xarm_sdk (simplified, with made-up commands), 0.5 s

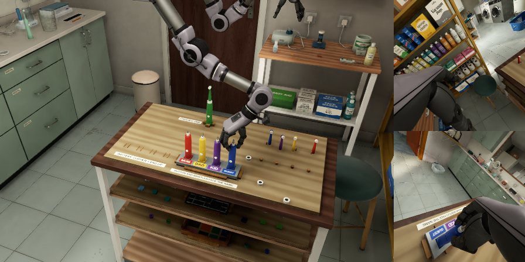R 454 -382 146, 2 0 -100, -86 -51 -1, 22, tips 14 28 124, 22 64 125, 5 64 125, -12 42 56, -28 39 51. L 520 278 461, 0 0 -100, -100 0 0, 96, tips 15 12 123, 26 -105 124, 5 -106 125, -16 -106 122, -40 -102 103. Base. Camera 679 -1402 953, -28 77 -58, 94 35 0
right.set_servo_cartesian([453.7, -381.9, 145.6, -179.2, -0.7, -59.2])
right.set_gripper_position(193)
right.move_thumb(14.3, 27.6, 124.2)
right.move_index(22.0, 64.4, 125.2)
right.move_middle(5.0, 64.4, 125.1)
right.move_ring(-11.7, 42.2, 55.6)
right.move_little(-27.6, 39.4, 51.1)
left.set_servo_cartesian([520.3, 278.3, 461.0, -179.9, 0.0, -90.0])
left.set_gripper_position(850)
left.move_thumb(15.0, 12.0, 123.1)
left.move_index(25.9, -105.4, 124.4)
left.move_middle(5.0, -106.2, 125.3)
left.move_ring(-16.1, -106.3, 121.7)
left.move_little(-39.7, -102.0, 103.2)
base.move(0.0, 0.0, 0.0)

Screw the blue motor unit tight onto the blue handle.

right.set_servo_cartesian([452.8, -381.5, 146.7, -179.5, -0.2, -60.1])
right.set_gripper_position(293)
right.move_thumb(14.3, 22.2, 124.2)
right.move_index(23.1, 71.3, 125.3)
right.move_middle(5.0, 70.3, 125.2)
right.move_ring(-11.7, 41.0, 59.6)
right.move_little(-27.5, 38.2, 54.1)
left.set_servo_cartesian([520.1, 278.4, 460.9, -180.0, 0.0, -90.0])
base.move(0.1, 0.0, 0.0)
